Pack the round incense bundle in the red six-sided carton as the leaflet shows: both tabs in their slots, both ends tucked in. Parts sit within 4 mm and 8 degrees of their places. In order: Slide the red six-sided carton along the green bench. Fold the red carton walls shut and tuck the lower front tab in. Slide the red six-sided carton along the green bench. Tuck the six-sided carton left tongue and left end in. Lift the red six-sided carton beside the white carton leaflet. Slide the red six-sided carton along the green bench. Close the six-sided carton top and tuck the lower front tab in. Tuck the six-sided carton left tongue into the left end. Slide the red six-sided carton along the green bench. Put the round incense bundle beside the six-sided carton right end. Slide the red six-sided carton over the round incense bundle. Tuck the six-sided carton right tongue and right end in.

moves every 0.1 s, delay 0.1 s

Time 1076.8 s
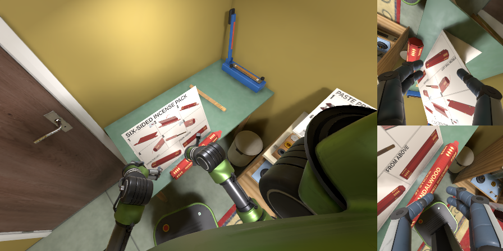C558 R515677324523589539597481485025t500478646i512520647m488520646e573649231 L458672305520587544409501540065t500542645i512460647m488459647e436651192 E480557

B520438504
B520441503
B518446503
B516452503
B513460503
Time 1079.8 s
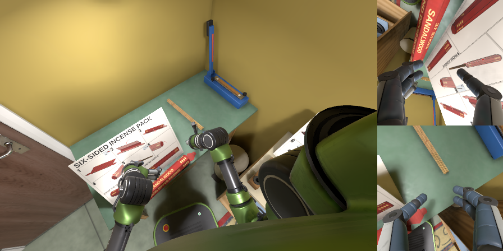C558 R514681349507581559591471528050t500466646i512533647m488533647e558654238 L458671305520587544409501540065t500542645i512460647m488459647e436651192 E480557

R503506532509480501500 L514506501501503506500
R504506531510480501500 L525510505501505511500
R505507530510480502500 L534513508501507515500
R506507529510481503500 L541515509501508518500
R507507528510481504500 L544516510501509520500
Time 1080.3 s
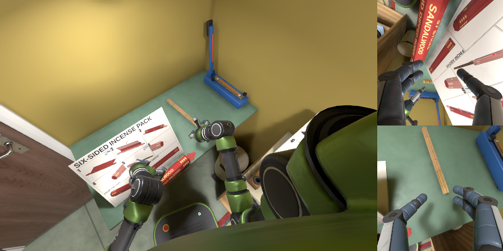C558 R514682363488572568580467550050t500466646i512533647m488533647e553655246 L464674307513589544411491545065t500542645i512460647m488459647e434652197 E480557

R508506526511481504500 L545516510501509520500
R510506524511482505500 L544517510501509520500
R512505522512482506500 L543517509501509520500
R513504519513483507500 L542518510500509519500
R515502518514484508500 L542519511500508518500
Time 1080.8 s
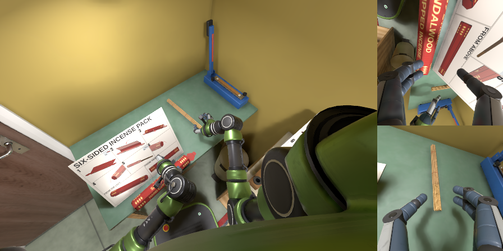C558 R516685374464560572567463564050t500466646i512533647m488533647e550656255 L480680311493589545423466554065t500542645i512460647m488459647e439656213 E480557

R517500516514485509500 L540521512500507516500
R520497515516486509500 L536524513501506512500
R522494513517487509500 L531527513501505508500
R523492511518488509500 L523525511
R523490508517490509500 L516520508
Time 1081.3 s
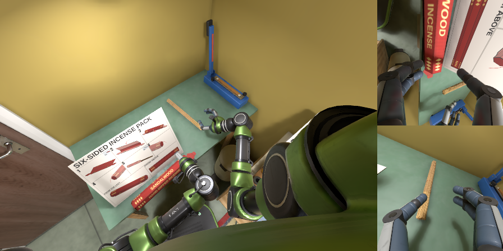C558 R523684381442539572557457569050t500466646i512533647m488533647e551656263 L495689317478585547438451561065t500542645i512460647m488459647e451656223 E480557

R520491505514493508500 L508512504
R515493502511495506500 L504506501500500500500
R509495501
hold
hold
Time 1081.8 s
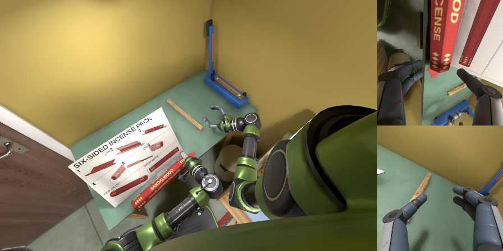C558 R530680384432519571555449566050t500466646i512533647m488533647e553655269 L499694320478585548439450561065t500542645i512460647m488459647e455655226 E480557

R500500498
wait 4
R500501497 L500501498
hold
hold
hold
L498506500t500497500i500502500m500503500
L495511502t500495500i500504500m500504500
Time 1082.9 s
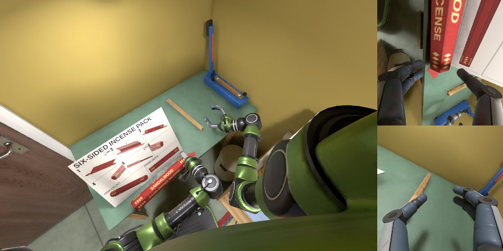C558 R530680384432518571555449566050t500466646i512533647m488533647e554655269 L500694320478585548439450561065t500542645i512460647m488459647e455655226 E480557

L493515503500501500500t500498500i500502500m500503500
L493515503t500494499i500505499m500504499
L494513502t500501500i500500499m500500499
L495511502t500501500i500499500m500499500
hold
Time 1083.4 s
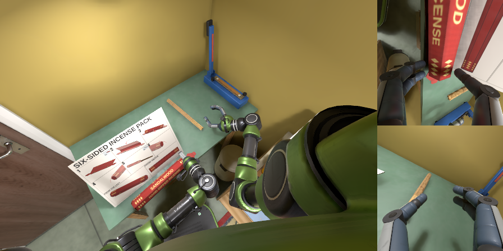C558 R530680384432518571555449566050t500466646i512533647m488533647e554655269 L497699321478585548440450562057t500537645i512464646m488463646e454655225 E480557

hold
hold
hold
Rt500479500i500520500
Rt500482502i500518501
Rt500478499i500516500
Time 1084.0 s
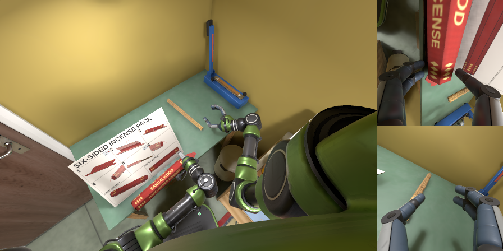C558 R530680384432518571555449566065t500455647i512542648m488533647e554655269 L496700322478585548440450562060t500539645i512462647m488462647e454656225 E480557

Rt500476496i500510500
Rt500474493i500508500
Rt500479494i500507501
Rt500484494i500506500
Rt500488495i500506500
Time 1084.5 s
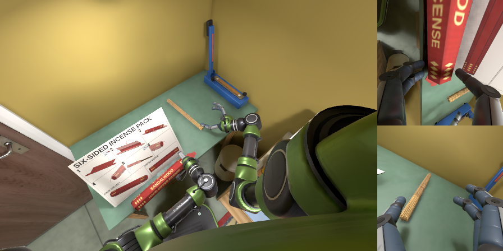C558 R530680384432518571555449566107t500421641i512558648m488533647e554655269 L497700322478585548440450562060t500539645i512462647m488462647e454656225 E480557

Rt500489495i500507500
Rt500491496i500506500
Rt500492495i500506499
Rt500492495i500507499
Rt500492494i500507499
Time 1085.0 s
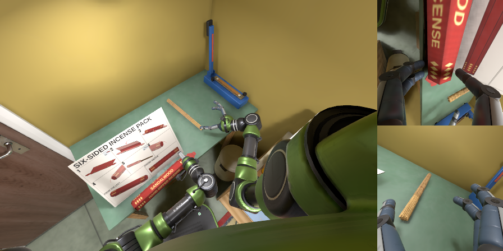C558 R530680384432518571555449566126t500406634i512568648m488533647e554655269 L497700322478585548440450562060t500539645i512462647m488462647e454656225 E480557

Rt500493495i500505499
Rt500495496 Lt500492500i500508500m500508500
Rt500497497 Lt500488500i500512500m500512500
Lt500488500i500512500m500512500
Lt500496500i500503500m500503500
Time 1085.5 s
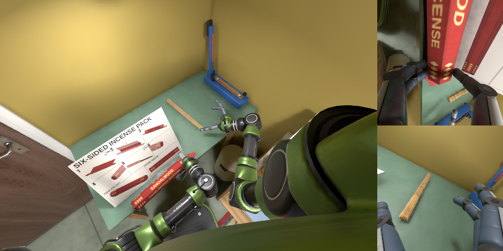C558 R530680384432518571555449566126t500397627i512574647m488533647e554655269 L497700322478585548440450562044t500531645i512469647m488469647e454656225 E480557

Lt500490497i500507498m500507498
Lt500480493i500515496m500515496
Lt500473489i500522493m500521493
hold
Lt500474490i500524493m500524493
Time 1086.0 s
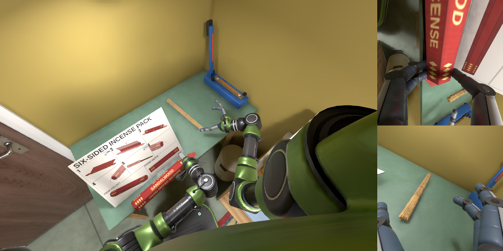C558 R530680384432518571555449566126t500396626i512574647m488533647e554655269 L497700322478585548440450562041t500528644i512470647m488470646e454656225 E480557

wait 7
L498501497500501500500
L494500495500502500500
L487500490500503500500
L480500486500504500500
R497501495500499500500 L474500481500504500500
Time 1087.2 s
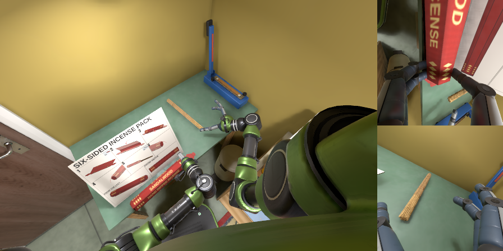C558 R530680384432518571555449566126t500396626i512574647m488533647e553655269 L495700321479585548441450563041t500528644i512470647m488470646e452656224 E480557

R492504488499498501500 L472501479500504500500
R484509477498496501500 L472501477
R475514465496493502500 L472501476500502500500
R468518455495491502500 L472501475
R465520449494490503500 L473501475500502500500
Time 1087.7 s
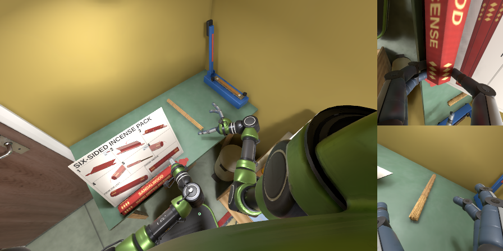C558 R526682378429519567553451569126t500396626i512574647m488533647e552656265 L484700313482585549444450566041t500528644i512470647m488470646e440656214 E480557

R463520447494489503500 L476501478
R464520446494488503500 L481501482
R465520445494488502500 L488501487
R467519444494488502500
R468518444494488503500 L499501496
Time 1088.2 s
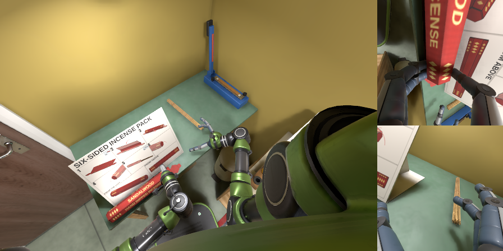C558 R511690357419521554543459581126t500396626i512574647m488533647e549656253 L475700306483585549445450567041t500528644i512470647m488470646e430654206 E480557

R469517443494487503500
R469516442493487503500
R470515441493487502500
R471514440494486502500
R472514440494485503500
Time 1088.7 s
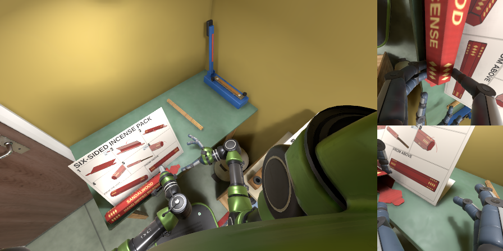C558 R497697334410523537529469590126t500396626i512574647m488533647e549655242 L474700305483585549445450567040t500528644i512470647m488470646e430653205 E480557

R472513440494485503500
R471513441493486504500
R473512449494489505500
R476510460494493506500
R482507474495496505500
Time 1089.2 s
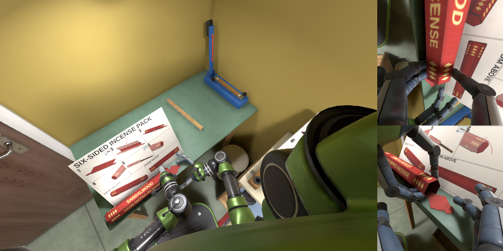C558 R485702310404521517513478597126t500396626i512574647m488533647e553653234 L474700305483585549445450567040t500528644i512470647m488470646e430653206 E480557

R490504486 Lt500475491i500524492
hold
hold
hold
hold
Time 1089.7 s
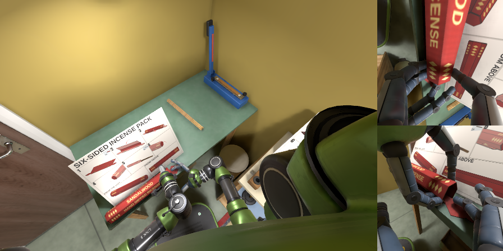C558 R480703303402517513510483598126t500396626i512574647m488533647e556653234 L474700305483585549445450567040t500528644i512470647m488470646e430653206 E480557

hold
R501501500 L502501498
L502502498
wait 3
Lt500487497i500512497m500512497
Lt500499500i500500501m500500501
Lt500501500i500499500m500498500
Lt500502500i500497500m500497500
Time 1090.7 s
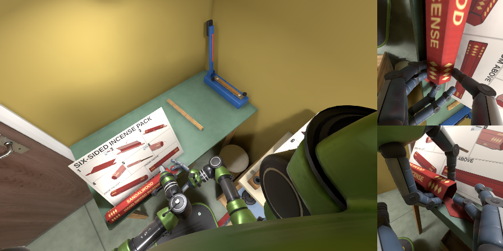C558 R480703304402517513510483598126t500396626i512574647m488533647e556653234 L474700305483585549445450567044t500530645i512469647m488469647e430653206 E480557

Lt500502500i500497500m500497500
L502501498m500498500
hold
Lt500502500
hold
L501501498t500502501
Lt500502501
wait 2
Lt500491500i500509500m500509500
Lt500497499i500503499m500502499
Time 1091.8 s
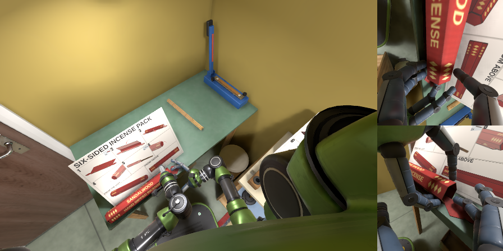C558 R480703304402517513510483598126t500396626i512574647m488533647e556653234 L474701305483585549445450567051t500535646i512467647m488466647e430654206 E480557

Lt500488497i500510498m500510498
Lt500479493i500516495m500516496
Lt500472490i500522493m500522494
Lt500474491
R497502496 Lt500474491i500523494m500522494
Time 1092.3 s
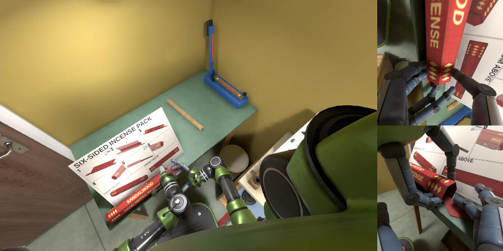C558 R480703304402517513510483598126t500396626i512574647m488533647e556653234 L474701305483585549445450567041t500529644i512471646m488471646e430654206 E480557

R492503492
R487503488
R485503486
R487503488
R491504491
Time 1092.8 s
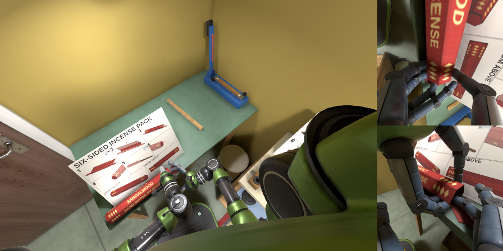C558 R476704300402517513510483598126t500396626i512574647m488533647e558652233 L474701305483585549445450567041t500529644i512471647m488471646e430653206 E480557

R495506495
R498508497
R500510498
R501511498
R501511498
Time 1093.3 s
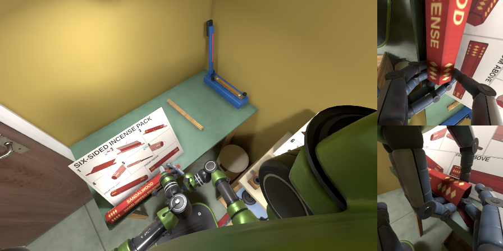C558 R474706299402516513510482598126t500396626i512574647m488533646e559652234 L474701305483586549445450567041t500529644i512471647m488471646e430654206 E480557

Rm500499500
Rm500498501
R501510499
Rm500497501
Rm500497501
Rm500497501
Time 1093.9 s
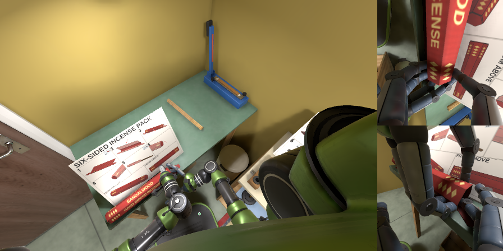C558 R474706300402515513510479597126t500396626i512574647m488533647e559653235 L474701306483586549445451567041t500529644i512472647m488471646e430654206 E480557

Rm500497501
hold
L502499498
R500511498m500498500 L502497497
L503496497
R500512499m500499499 L503495496
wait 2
Rm500501501
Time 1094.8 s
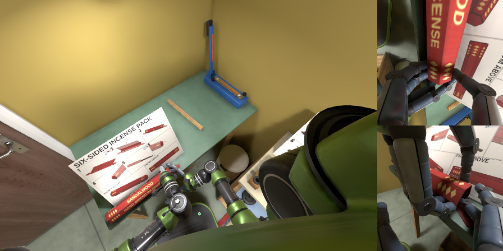C558 R474706300402514513510479597126t500396626i512574647m488532646e559653235 L474701305483586548445451567041t500530645i512472647m488471646e430654206 E480557

hold
Rm500502503
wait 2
Rm500502502
Rm500503502 L503495497
R500513498m500504501 L503494496500500500500
R499514499m500505501 L504492496500500499500
R499515499m500505500 L504491495499500499500
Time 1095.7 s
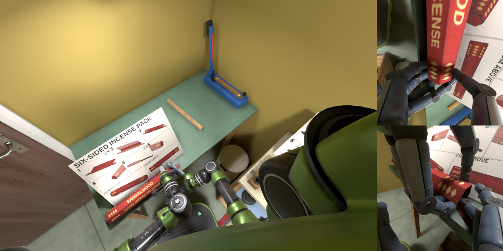C558 R474706299402514514510478597126t500396626i512574647m488532647e559653234 L474701305483586548445451567041t500530645i512472647m488472646e430654206 E480557

Rm500505500 L504491495
R500515499
Rm500505501
Rm500504502 Lt500473489i500515495m500517495
R500514500494501497500m500503503 Lt500477491i500507498m500509498
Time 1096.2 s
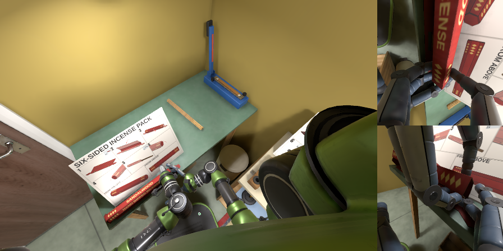C558 R474707299402514513510478597126t500396626i512574647m488534646e559653235 L475699305483586548444452568023t500524644i512485644m488483644e430654206 E480557

Rm500500503 Lt500482494i500502500m500505499
Rm500499503 Lt500486496i500500501m500502500
Rm500499503 Lt500489497i500498501m500501500
Rm500499502 Lt500491497i500497501m500499500
Lt500493498i500496501m500499501
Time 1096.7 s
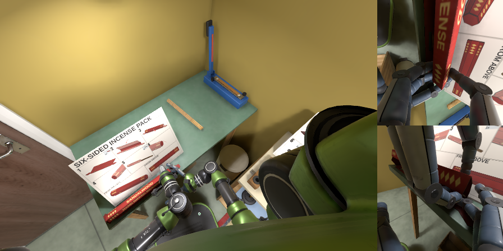C558 R474706300402514514511477597126t500396626i512574647m488533647e559653235 L474698305483586548444452568024t500523645i512483645m488482645e430654207 E480557

R499515500m500499500 Lt500494498
Rm500499499 Lm500502500
Rm500499498 L502500498t500493498i500502499m500503499
Lt500492497i500503499m500504498
Lt500491497i500504499m500505498
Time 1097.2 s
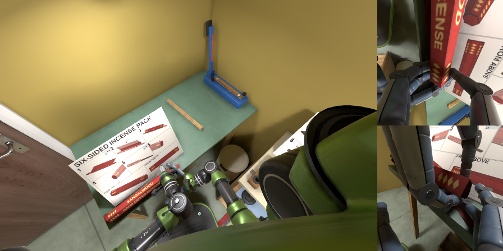C558 R474707300402513514511477597126t500396626i512574647m488533646e559653236 L475698305483586548445452568030t500525645i512478646m488477647e430654207 E480557

R501514499m500499501 L501500499t500494498i500503499m500504499
Rm500499503 L500499500499500499500t500499500i500501500m500501500
R501513499m500496503 L499498501497500497500t500501500i500499500m500499500
R501513499m500494503 L498499502495500496500t500503500i500497500m500497500
R501512499m500495503 L497500502494500495500t500503500i500496500m500496500
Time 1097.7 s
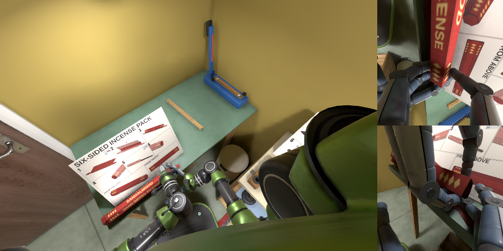C558 R474707300402514514511477597126t500396626i512574647m488533646e559653236 L474698305484587547444453568032t500527645i512478646m488476646e430654207 E480557

Rm500495502 L497500503493500495500t500504500i500494500m500494500
R500512498m500496500 L497500503493500495500t500513500i500485500m500487500
Rm500497498 L497500503493500494500t500515499i500483499m500487500
R500511497m500499497 L497499503493500494500t500514499i500489500
Rm500500497 L497498502493500494500t500503500i500496500
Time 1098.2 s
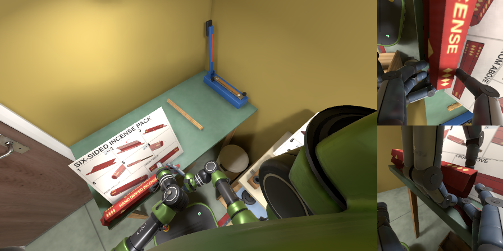C558 R474706300402514514511478597126t500396626i512574647m488532648e559653235 L473697306491592538441464572059t500540645i512463646m488464646e431654205 E480557

R501511498m500499497 L497496501493500495500t500497500i500501500
L498493500493500495500
Rm500497500 L498491498494500495500t500497500i500501500
Rm500495503 L499488495494500495500
Rm500492503 L500489493495500496500
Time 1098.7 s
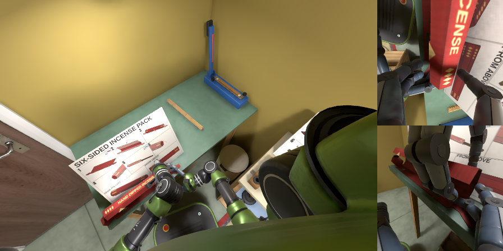C558 R474706300402514514510478597126t500396626i512574647m488534644e559653235 L472695307499596529438476575065t500542645i512460646m488460646e434654204 E480557

Rm500492503 L501492494
Rm500492502
L501500498
Rm500493500
Rm500494498
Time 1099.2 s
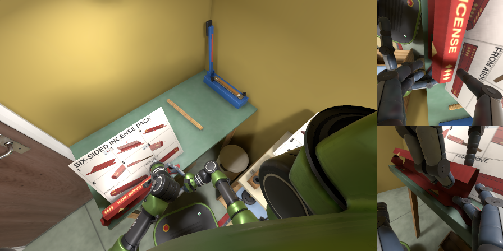C558 R474706300402514514511478597126t500396626i512574647m488532648e559653235 L471691305502597525438482576064t500541645i512460646m488460646e434654203 E480557

Rm500497497
Rm500501497
Rm500501497
Rm500500498
Rm500498500
Rm500496502 L502502500
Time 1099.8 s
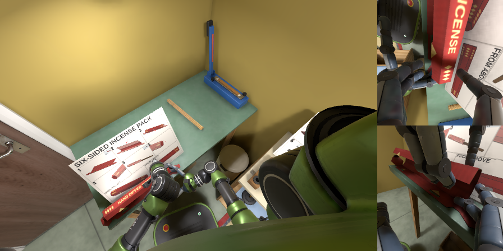C558 R474706300402514514510479597126t500396626i512574646m488534645e559653235 L472691305502597525438482576064t500541645i512460646m488460646e435654204 E480557

Rm500494503
Rm500492503
Rm500492503
Rm500492502
Rm500493500
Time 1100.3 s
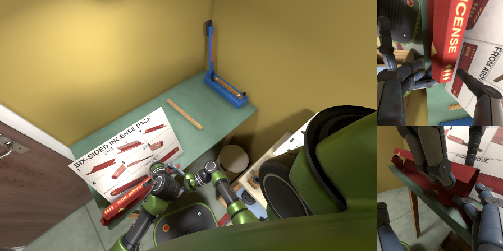C558 R474706300402514514511478597126t500396626i512574646m488532648e559653235 L471692306502597525438482576064t500541645i512460646m488460646e434654204 E480557

Rm500494498 Lt500498500i500502500m500502500
Rm500498497 L499500499501500501500t500495500i500505500m500505500
Rm500502497 L498498498503500503500
Rm500502497 L497496495505500504500t500499500i500501500m500501500
L498497493507500505500t500492499i500506499m500506499
Rm500499499 L500499490507500505500t500499500i500501500m500501500
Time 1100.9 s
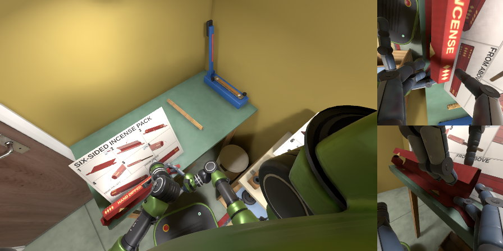C558 R474706300402514514510478597126t500396626i512574646m488534645e559653235 L471691305500596528438478576056t500537645i512464646m488464646e434654203 E480557

Rm500497501 L502502489506500505500t500492499i500506500m500506500
Rm500495503 L503504491504500504500t500502501i500500501m500500501
Rm500492503 L504506493
Rm500492503 L504508495
Rm500492502 L504509495m500499500
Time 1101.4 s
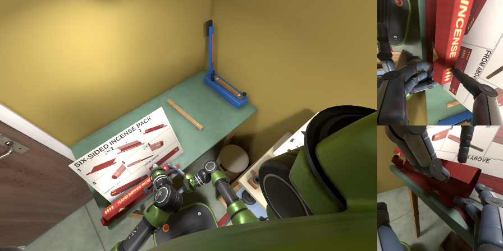C558 R474706300402514514510478597126t500396626i512574646m488533647e559653235 L470691302494593535440469573050t500534645i512467647m488467647e429652201 E480557

Rm500492501 L504510495501500501500
Rm500493499 L504511494
Rm500494497 L505511494t500499500
Rm500499497 L505511494500500501500t500498500
Rm500500497 L505511495500500501500
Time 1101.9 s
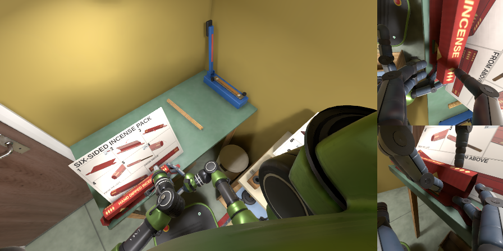C558 R474706300402514514511478597126t500396626i512574646m488532648e559653235 L471693301493593537440467573053t500537646i512466647m488466647e427652202 E480557

Rm500499497 L504511495500500501500t500497500
Rm500498498 L504510495
Rm500497500 L503509496
Rm500495502 L503508497t500495500
Rm500492503
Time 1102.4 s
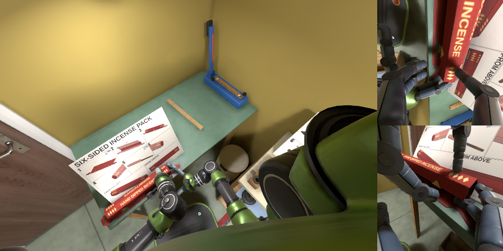C558 R474706300402514513510478597126t500396626i512574646m488534645e559653235 L473696300492592538441465572054t500537646i512466647m488466647e427652202 E480557

Rm500492503
Rm500492503 L501505499499500499500t500496499
Rm500492501 L501505499t500496499
Rm500492500
Rm500493497
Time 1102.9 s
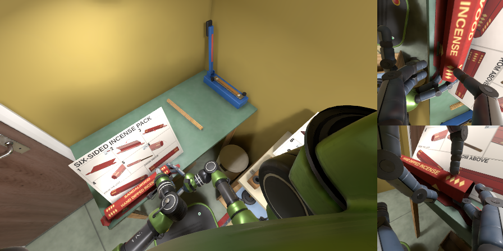C558 R474706300402514514511478597126t500396626i512574646m488532649e559653235 L473696299491592538441464572051t500534645i512466647m488466647e426652203 E480557

Rm500497497
Rm500500497 Lt500499501
Rm500499497 L501502499494500496500
L501500499488500491500
Rm500497499 L500498500484500488500t500499501
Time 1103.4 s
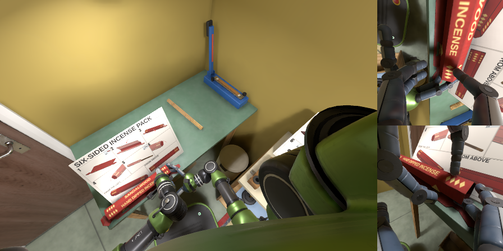C558 R474706300402514514510478597126t500396626i512574646m488534645e559653235 L473696299492592537440466573050t500534645i512466647m488466647e427652202 E480557

Rm500495501 L500497500482500486500
Rm500493503 L501496499483500486500
Rm500492503 L502497498485501488500t500501500
Rm500492503 L503498497488501490500
Rm500492502 L504500496491500493500
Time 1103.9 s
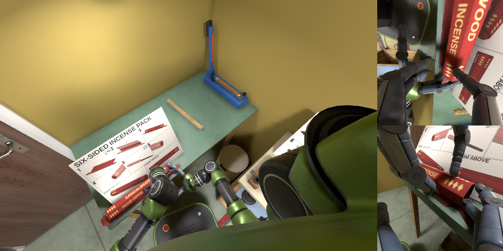C558 R474706300402514514510478597126t500396626i512574646m488533647e559653235 L473694299509598517437493577050t500534646i512466647m488466647e433653201 E480557

Rm500492500 L504502495493500495500
Rm500493498 L504503495495500496500
Rm500496497 L504503495496500497500t500502501
Rm500499497 L504503495497500497500
Rm500499497
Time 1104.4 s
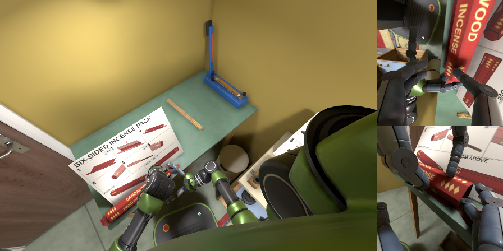C558 R474706300402514514511478597126t500396626i512574646m488532647e559653235 L474693297516598508437504577050t500534645i512466647m488466647e435654202 E480557

Lt500502500
Rm500497499
Rm500495500
Rm500494502
Rm500492503
Rm500492503
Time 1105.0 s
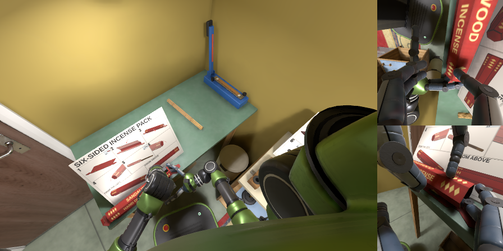C558 R474706300402514514510478597126t500396626i512574646m488534646e559653235 L475693297517598507437506577051t500535645i512466647m488466647e435654202 E480557

Rm500492502
Rm500492501
Rm500492499 L501503499
Rm500494497 L501502499
Rm500498497
